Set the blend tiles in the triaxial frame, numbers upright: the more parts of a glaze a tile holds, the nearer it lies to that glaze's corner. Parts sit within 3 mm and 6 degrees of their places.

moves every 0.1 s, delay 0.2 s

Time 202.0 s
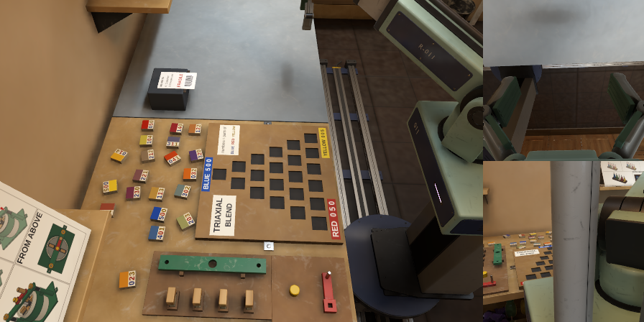C553 R548660505500600500504500600096e564609486

hold
B500503500
B500510500
B500520500
B500531500
B500540500
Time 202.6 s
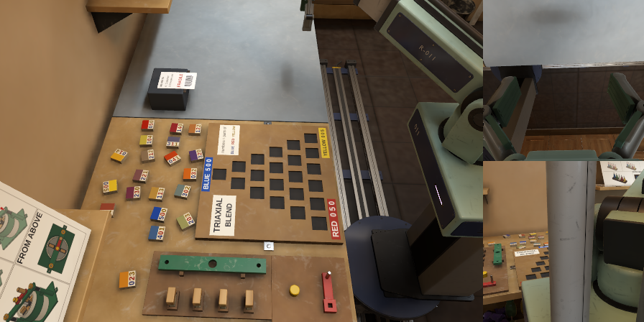C553 R548660502500600500504500600096e564609485

B500549500
B500556500
B500562500
B500566501
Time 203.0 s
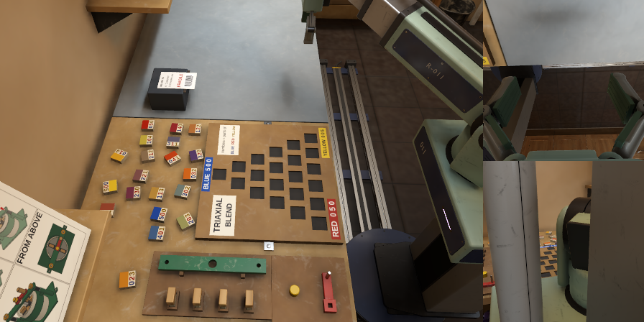C553 R547660485500600500504500600096e563609469

B500569501
B500571500
B500572500
B500570500
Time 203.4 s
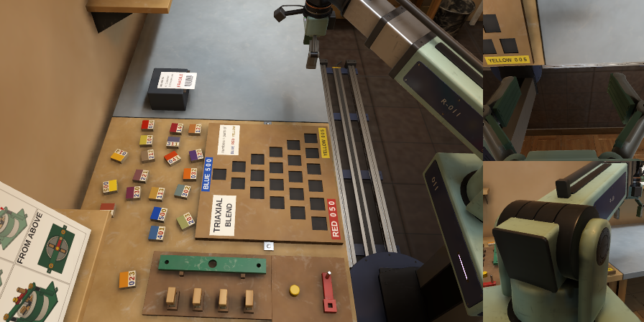C553 R546660457500600500503500600096e562609442

B500566500
B500562500
B500556500
B500549500
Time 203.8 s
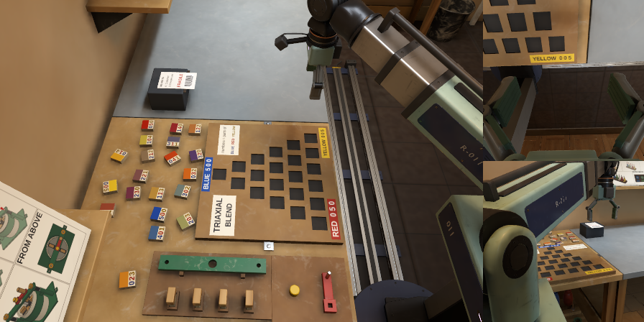C553 R545660428500600500504500600096e561609413

B500540500
B500531500
B500521500
B500511500
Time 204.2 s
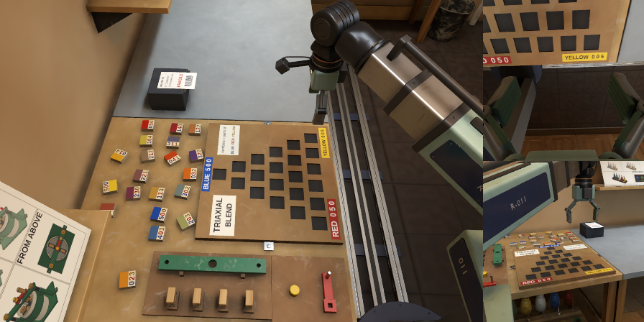C553 R545660408500600500504500600096e560609392

hold
hold
hold
hold
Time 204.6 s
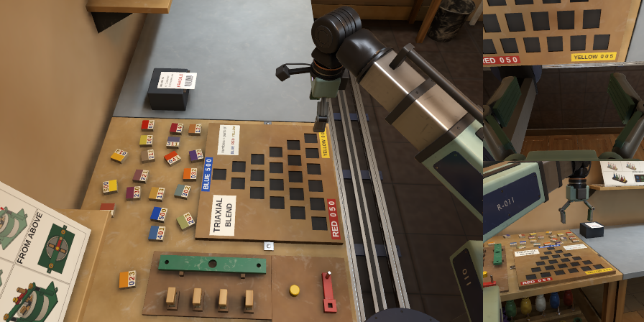C553 R544660404500600500504500600096e560609386

R498500499500500500460
R489500497500500500460
R476500493500500500460
R459501488500501500460
R446502485500501500478
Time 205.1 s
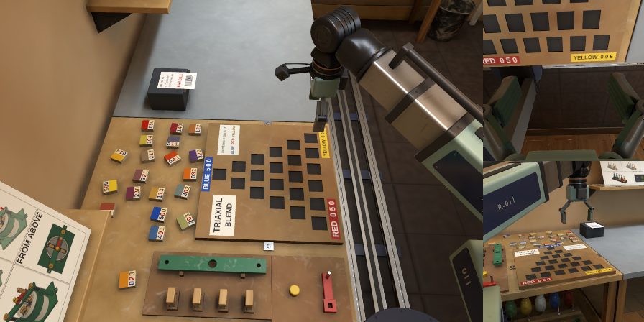C553 R544660404500600500504500600090e559609386

R438503483
R436503482500501500500
R435505481
R435506481
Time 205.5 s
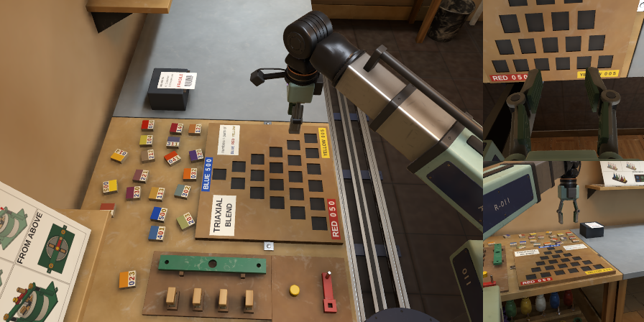C553 R528661400500600500504500600046e546610383

R435508481500501501500
R436509482
R436511482
R436512482500501500500
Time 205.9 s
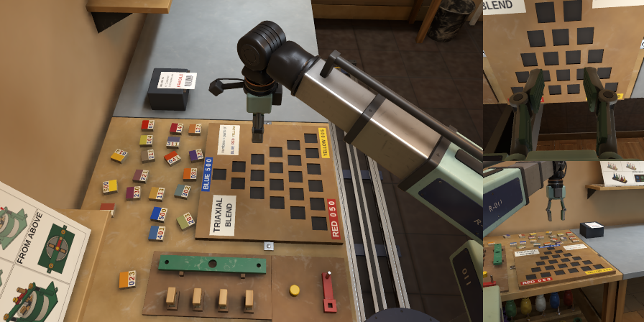C553 R507663394501600500505500600046e526611379

R437515482500502500500
R438517481
R439520482499502501500
R439523482
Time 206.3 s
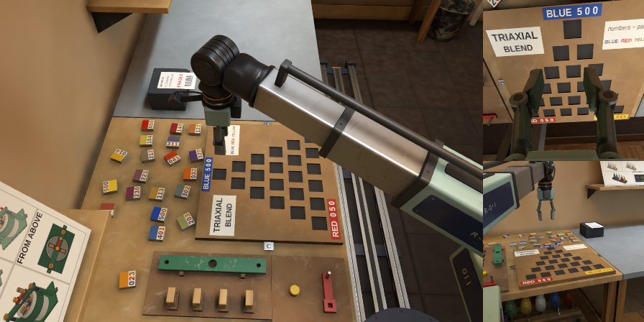C553 R485667388501600501507499600046e506614375

R440526483500502501500
R442530483
R446536484500502500500
R450540486
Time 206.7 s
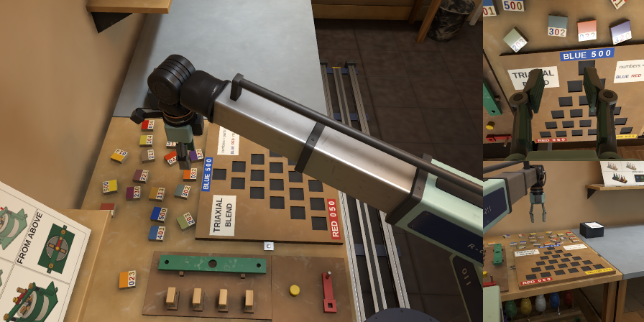C553 R465674382500600500509500600046e487620371

R461539489500502500500
R471534492
R485523495500501501500
R493511498
